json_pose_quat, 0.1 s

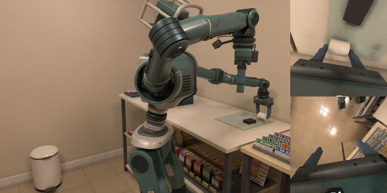R 343 -237 397, 0 0 -100, 0 100 0, 110. L 518 597 48, 11 11 -99, -76 66 -1, 67. Base. Camera 322 -1084 562, -34 91 -24, 94 34 -2
{"right": {"position": [0.343, -0.237, 0.397], "rotation": [0.000, 0.000, -1.000, 0.000], "gripper": 0.110}, "left": {"position": [0.518, 0.597, 0.048], "rotation": [0.073, -0.414, 0.907, 0.028], "gripper": 0.067}, "base": [0.000, 0.000, 0.000]}

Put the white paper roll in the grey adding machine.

{"left": {"position": [0.518, 0.597, 0.040], "rotation": [0.074, -0.414, 0.907, 0.028]}}
